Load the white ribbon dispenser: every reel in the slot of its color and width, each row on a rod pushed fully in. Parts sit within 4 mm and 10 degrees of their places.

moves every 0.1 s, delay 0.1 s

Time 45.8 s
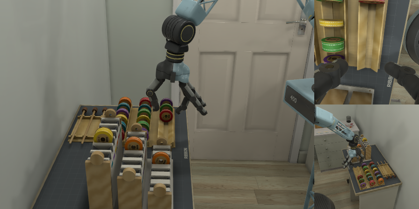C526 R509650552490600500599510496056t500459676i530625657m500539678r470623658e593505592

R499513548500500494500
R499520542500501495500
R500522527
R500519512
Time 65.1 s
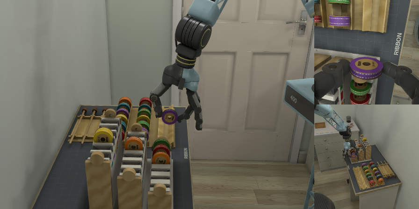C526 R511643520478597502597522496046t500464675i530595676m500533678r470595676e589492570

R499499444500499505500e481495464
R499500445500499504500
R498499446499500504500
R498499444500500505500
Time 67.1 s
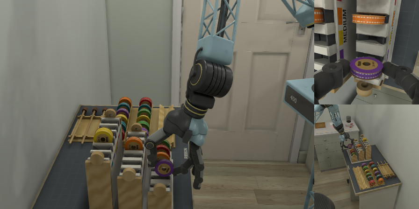C526 R505652465463593502593537496046t500464675i530595676m500533678r470595676e560500534

R496511500
R496509500t500507499m500488497
R497506501t500502499m500496499
Rt500499500m500501500
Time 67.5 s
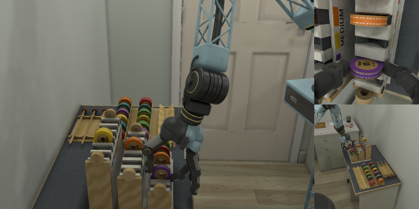C526 R503657465463593502593537496046t500464675i530595676m500533678r470595676e556503533

R499501500
Rt500499500
Rt500499500m500501500
Rt500498500m500501500
R500499500t500498500m500501500
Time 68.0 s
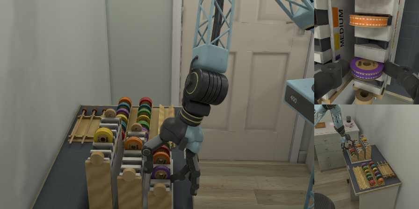C526 R503657465463593502593537496050t500462675i530595676m500535678r470595676e555504533

R503494500e504497503
R506486501t500499500
R510476510500500499500i500510495m500501500r500510495
R512470520500500498500t500499500i500519489m500502500r500517491
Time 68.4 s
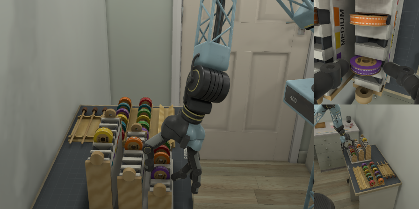C526 R504656465463593502593537496053t500461675i530595676m500537678r470595676e557502534

R510478537500500495500t500498500i500520488r500517490e532481527
R504492549500500493500i500518488r500516489e523492537
R500500556499500492500i500513491r500513490e517499541
R501501556499500492500i500508494r500510493e516501542
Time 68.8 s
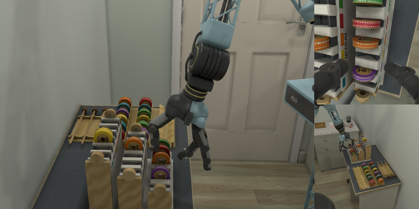C526 R508646476467594502594533496055t500460675i530613666m500538678r470611667e570494544

R502500555500500493500i500504496r500506495e515504542
R501501554500500493500r500503497e515507542
R500501555500500493500i500501499e515510543
R499501556500501492500i500503497r500505496e514513543
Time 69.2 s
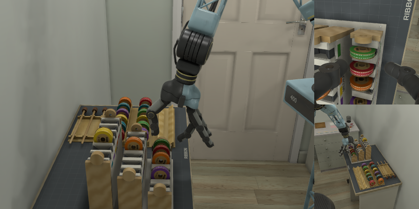C526 R509646502478598501598522496056t500459675i530621660m500539678r470621660e577495562

R490504554500501492500i500503497r500505496e506520542
R478508550500500492500i500505496e496527539
R466511542500500493500e483534533
R459514536501500493500i500505496e474538526
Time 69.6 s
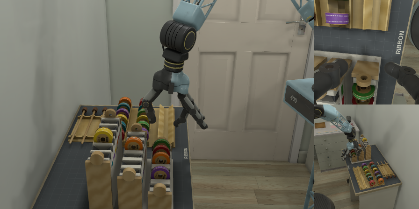C526 R506647522488599500599512496056t500459675i530620661m500539678r470623658e580503580

R459520529501500494500
R464525524501500495500
R477525516501501497500
R489520507
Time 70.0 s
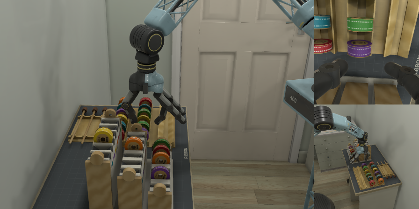C526 R489656538500600500600500496056t500459675i530624657m500539678r470624657e569520589

R497512501
hold
hold
hold
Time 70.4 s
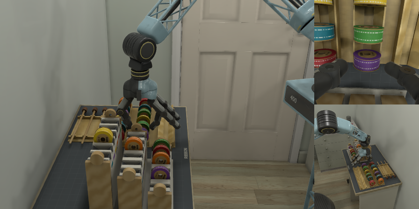C526 R486662540501600500600499496056t500459675i530625657m500539678r470624657e565524590

R500504499
R500508499
R501514499
R501517499t500501500m500499500
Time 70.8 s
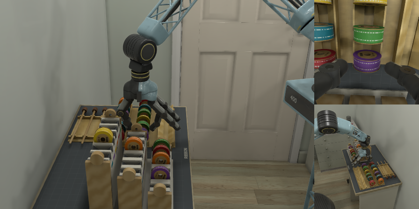C526 R486663540500600500600500496056t500459675i530625657m500539678r470624657e564525590

R501515498t500504500m500496500
R500511499
Rt500504500m500496500
Rt500500501m500499500
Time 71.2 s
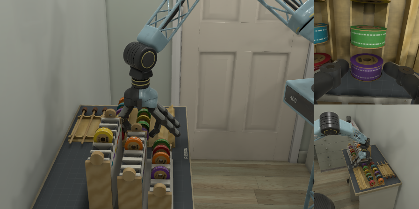C526 R486669539500600500600500496053t500460675i530625657m500537678r470624657e561528589

R500500500t500507499i500497502m500488498r500498501
Rt500515496i500494505m500476493r500495504
R500499500t500520494i500493506m500470490r500493506
R500492500t500517495i500492506m500474491r500492506
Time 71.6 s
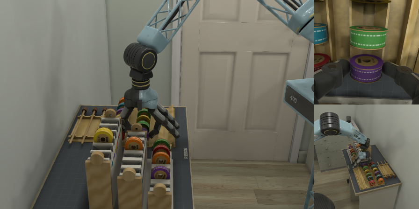C526 R486670539500600501600500496046t500463676i530622659m500533678r470622659e561528589

R500483500t500517496i500492506m500475493r500492506e508494503
R499467499t500515497i500492506m500477494r500492506
R497455498t500514497i500492505m500479495r500492505
R490448493t500513497i500492505m500480495r500492505
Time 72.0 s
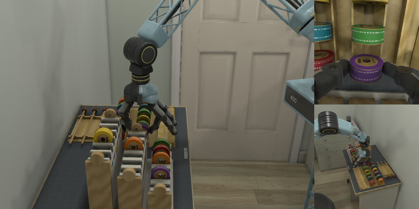C526 R486663539500600501600500496046t500464675i530613666m500533677r470613666e564524590

R482449488t500512497i500492505m500482495r500492505
R475451484t500511498i500492505m500483496r500492505e499491489
R473453481i500492504m500484496r500492504
R472453480t500510498i500495502
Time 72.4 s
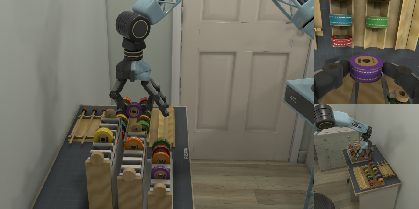C526 R480641535500600501600500496046t500464676i530603673m500533678r470603673e568517585

R472454479i500497501m500485497r500496502
R474458472t500510498i500496501m500486497r500496501
R478466463r500497501
R485479452t500509498i500498501
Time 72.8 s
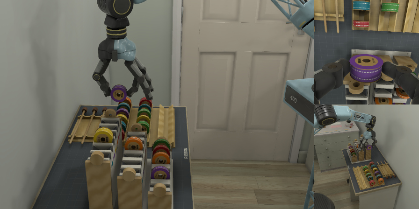C526 R468622526500600500600500496046t500463676i530597675m500533678r470596676e564514578

R492491445m500487497e480503474
R496497442
R497500442
R498500442
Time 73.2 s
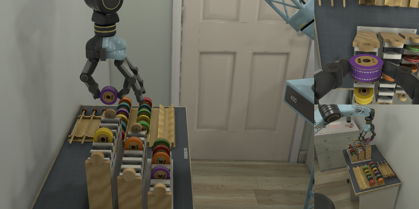C526 R464616504501600501600499496046t500463676i530595676m500533678r470594676e556515566

R498499442
R498499443
R498501445e482509470
R498511459
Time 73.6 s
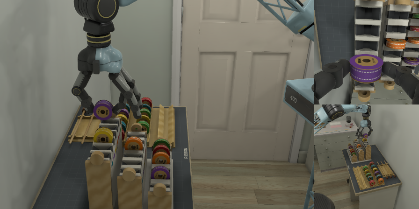C526 R463616483501600501600500496046t500463676i530595676m500533678r470594676e548516551

R499521475
R499523490
R500518497
R500510501
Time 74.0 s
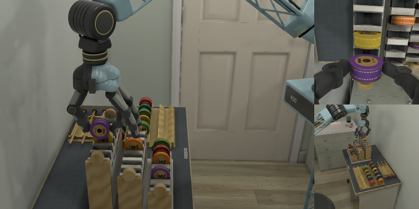C526 R462623467501600501600499496046t500463676i530595676m500533678r470594676e542521544

hold
hold
hold
R501504499
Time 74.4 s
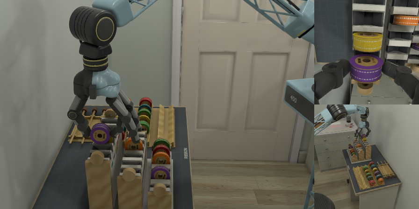C526 R462625467500600501600500496046t500463676i530595676m500533678r470594676e541522544

R501509499
R501513499
R500514500499500500500
R500513500
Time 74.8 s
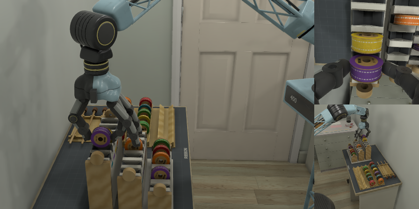C526 R463629467500600501600500496046t500463676i530595676m500533678r470594676e540523544

R500510501t500506499m500490498
R500506500t500502500m500497500
R500503500t500499500m500501500
hold
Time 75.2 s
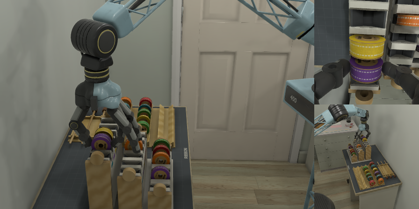C526 R463633467500600500600500496047t500463676i530595676m500534678r470594676e539525544

Rt500499500m500501500
hold
Rt500498500m500502500
R500499500
R500493500t500498500
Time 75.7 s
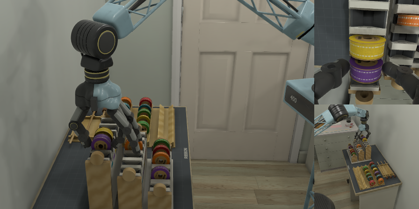C526 R463633467500600500600500496051t500461676i530595676m500535678r470594676e539525544

R500485501t500499500i500507497m500501500r500507497
R501474508i500517491m500501500r500516491
R501468518i500517490m500502500r500517491e514487513
R502476535t500499500i500516489r500516490e516488523
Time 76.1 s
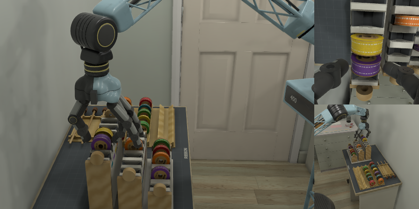C526 R463629467500600500600500496054t500460676i530598675m500537678r470598675e541522545

R502491548i500515489r500514490e517491530
R502499555r500511491e518493532
R502500555i500507494r500508493e518495532
R503500555e518496531
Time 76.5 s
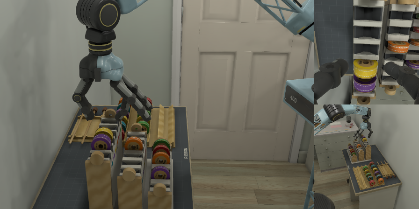C526 R463621486500600500600500496056t500459676i530621660m500538678r470620661e549518557

R502501555i500502498e518497530
R502501556r500501499e518498528
R504501555e518498527
R508507552e518499527
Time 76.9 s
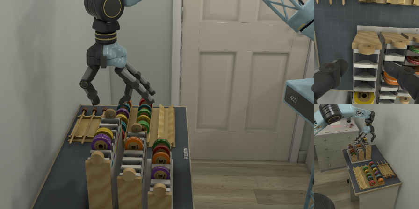C526 R464621509500600499600500496056t500459676i530624657m500539678r470624657e557516569

R512515549501500500500e517501526
R518526542
R522533536
R525536532
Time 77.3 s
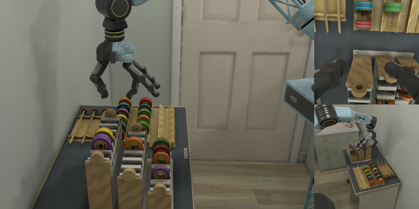C526 R468626528500600500600500496056t500459676i530625657m500539678r470624657e564516581

R525537531
R525537531
R525538530
R521539526e506513519
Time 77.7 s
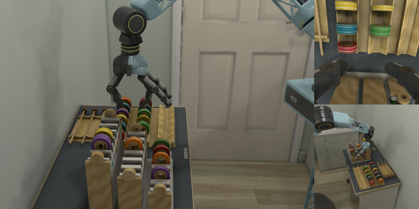C526 R478641541500600500600500496056t500459676i530625657m500539678r470624657e570518589

R516539519
R509531511
R504521504
R501509501
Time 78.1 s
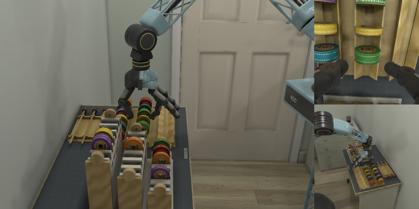C526 R487659552500600500600500496056t500459676i530625657m500539678r470624657e571523595

hold
hold
hold
R500504499
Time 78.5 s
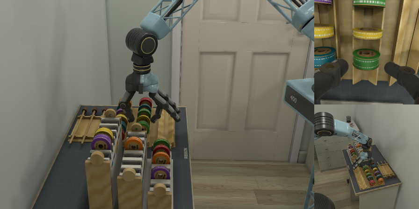C526 R487661552500600500600500496056t500459676i530625657m500539678r470624657e570524596

R500509499
R500515499
R499518499t500502500m500498500
R499516499t500505500m500495500
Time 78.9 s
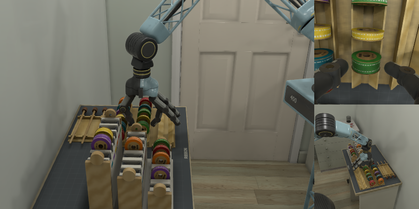C526 R487665552500600500600500496056t500459676i530625657m500539678r470624657e568526596

R500511500m500495500
R501505500t500501500m500499500
R500502500t500505499i500498502m500491498r500498502
Rt500511497i500493506m500482495r500496504
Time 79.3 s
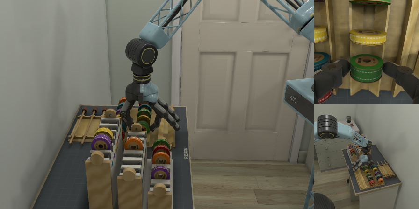C526 R487670552500600500600500496050t500462676i530625657m500535678r470624657e566529596

Rt500516496i500493506m500476493r500493506
R500498500t500513497i500492506m500479494r500492506
R500492500t500513497i500492506r500492506
R500484499t500512497i500492506m500482495r500492506e507494501
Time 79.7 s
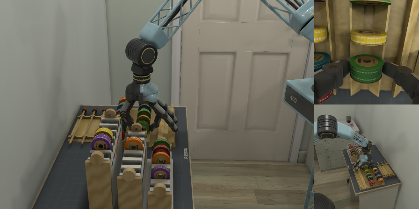C526 R487670552500600500600500496046t500464675i530618663m500533678r470618662e566529596

R500470499t500511498i500492505m500483496r500492505e512487500
R498458498i500492505m500484496r500492505e516481497
R492452490t500510498i500492505r500492505
R486453481i500492505m500485496r500492505
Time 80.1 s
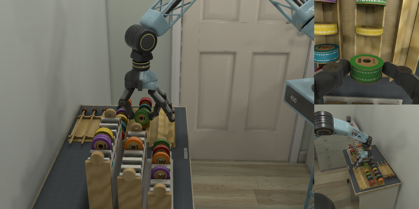C526 R486658551500600500600500496046t500464676i530608669m500533678r470608669e571523595

R479456475i500492504r500492505
R477458472t500509498i500494503m500486497r500492504
R476460470i500495502
R476461470e487496482
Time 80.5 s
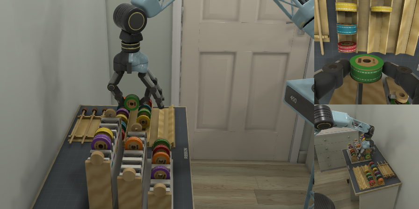C526 R479639542500600500600500496046t500464676i530598675m500533678r470599675e571517588

R476461469i500497501r500498501
R477463468
R480468461
R485477454m500486497
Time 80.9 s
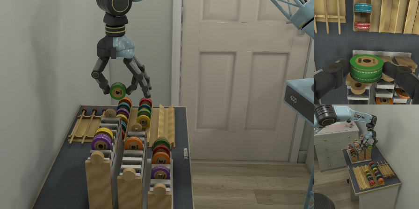C526 R469623529500600500600500496046t500464676i530595676m500534678r470595676e565515579

R491487449
R495497449e482503476
R498510462
R499521479
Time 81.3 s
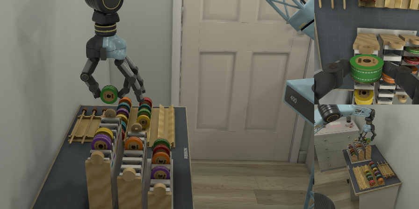C526 R464617506500600501600500496046t500464676i530595676m500534678r470595676e557514568

R499522493
R500518498t500508498m500487497
R501510500
hold
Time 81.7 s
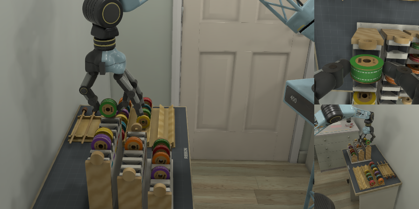C526 R464625503500600501600500496046t500464676i530595676m500534678r470595676e553518565

hold
hold
hold
R500505500
R500509499
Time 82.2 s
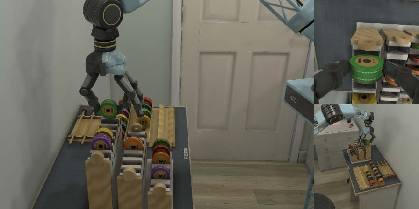C526 R464625503500600500600500496046t500464676i530595676m500534678r470595676e553518566

R499513499
R499514500
R500513500
R500511500t500506499m500490498
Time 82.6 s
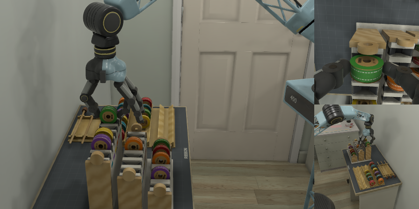C526 R464630502500600500600500496046t500464676i530595676m500534678r470595676e551520566

R500507500t500502500m500497500
Rt500499500m500501500
R501501500
Rt500499500
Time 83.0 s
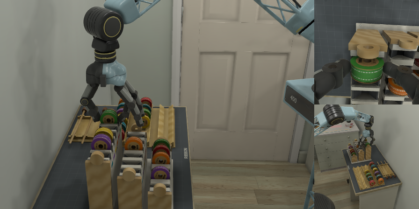C526 R464633503500600500600500496048t500463676i530595676m500535679r470595676e550521566

Rt500499500m500500499
Rt500497500m500502500
R500499500
R500493500
R500485501t500499500i500514493m500501500r500513493
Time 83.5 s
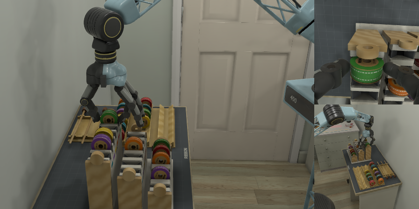C526 R464634503500600500600500496052t500461676i530595676m500537678r470595676e550521566

R501474506i500520489r500519489e509492505
R501468515t500499500i500520488m500502500r500520488e514489509
R501476532i500516489r500517488
R502491545i500511491r500512491
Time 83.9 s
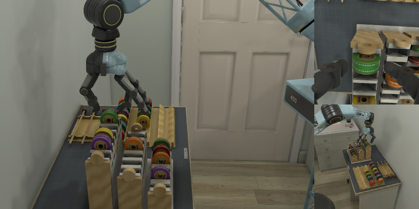C526 R464626504500600500600500496054t500460676i530609669m500538678r470609669e554517568

R506505552i500507494
R510512551i500503497r500504497
R515519546i500503497
R518525541e517505526
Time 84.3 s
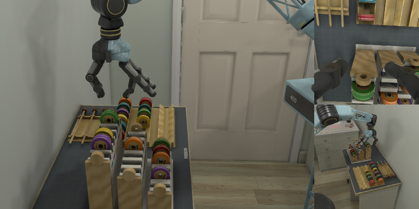C526 R466624525500600500600500496056t500460676i530620661m500539678r470624658e562516577

R521530539r500502498
R522531538i500503497r500502498
R522530537i500503497
R521530537i500503497
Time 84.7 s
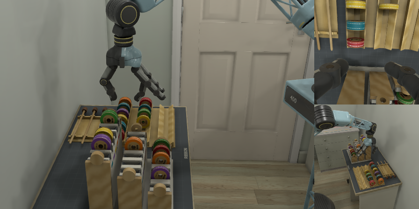C526 R475636542500600500600500496056t500460676i530619662m500539678r470623659e569518588

R521531537i500507494r500503497
R521532536
R518533530i500508493e508513520
R513534524i500503497
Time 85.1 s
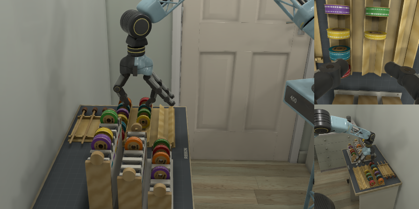C526 R483649558500600500600500496056t500460676i530622660m500539678r470623659e575520596

R507529513
R503519505
R501509500
hold
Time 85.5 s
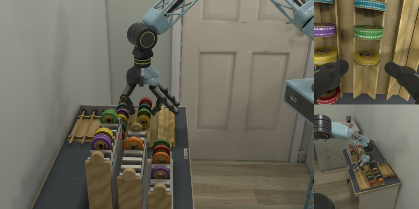C526 R487661564500600500600500496056t500460676i530624657m500539678r470623659e575526601

hold
hold
hold
R500504500
R500508500
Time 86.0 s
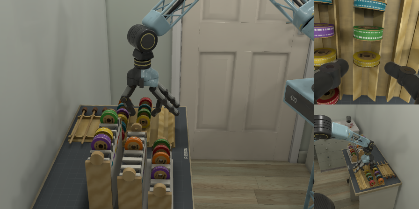C526 R487662564500600500600500496056t500460676i530625657m500539678r470623659e575526601

R500514499
R500518499t500501500m500498500r500502498
R500516499t500505500m500495500
R500511500m500495500
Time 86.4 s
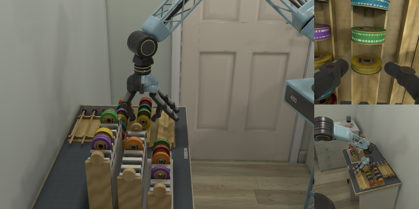C526 R487668564500600500600500496055t500460676i530625657m500538678r470622659e572529601

R501505501t500505500m500495500
Rt500504499i500498501m500492498r500502498
Rt500511497i500493506m500482495r500499501
Rt500517496i500493506m500475492r500495504
